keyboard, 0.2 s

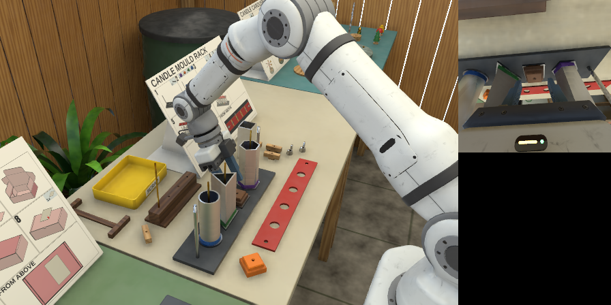R 13 622 806, 43 88 -20, 42 0 91, 54. Base. Camera 686, 0 55 84, 100 -1 0

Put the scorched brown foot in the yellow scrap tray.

> f15
